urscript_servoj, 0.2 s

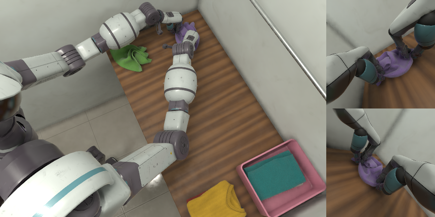R joints 53 7 -46 67 7 -45 31, 867 77 36, 24 7 -97, 93 27 25, 2, tips 21 42 154, 31 63 155, 6 66 155. L joints 49 19 -24 66 33 -47 -7, 893 204 35, 16 -5 -99, -94 30 -17, 0, tips 20 -46 154, 30 -63 155, 5 -59 153. Torso joints 535. Base. Camera 210 -332 1148, 24 22 -94, 68 -73 0
servoj([0.9255, 0.1205, -0.8005, 1.1662, 0.1266, -0.7881, 0.5381]) # right
rq_move(251) # right
set_thumb([0.021, 0.042, 0.154]) # right
set_index([0.031, 0.063, 0.155]) # right
set_middle([0.006, 0.066, 0.155]) # right
servoj([0.8532, 0.3237, -0.4118, 1.1532, 0.5762, -0.8191, -0.1253]) # left
rq_move(255) # left
set_thumb([0.020, -0.046, 0.154]) # left
set_index([0.030, -0.063, 0.155]) # left
set_middle([0.005, -0.059, 0.153]) # left
set_torso([0.535])
set_base([0.000, 0.000, 0.0000])

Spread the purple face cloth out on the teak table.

servoj([0.9106, 0.1391, -0.7847, 1.2412, 0.1093, -0.8219, 0.5520]) # right
rq_move(255) # right
set_thumb([0.026, 0.077, 0.140]) # right
set_index([0.028, 0.040, 0.144]) # right
set_middle([0.007, 0.054, 0.149]) # right
servoj([0.8249, 0.3466, -0.3985, 1.2313, 0.5976, -0.8071, -0.1299]) # left
set_thumb([0.025, -0.082, 0.139]) # left
set_index([0.028, -0.039, 0.144]) # left
set_middle([0.007, -0.051, 0.149]) # left
set_base([0.000, 0.000, -0.0003])
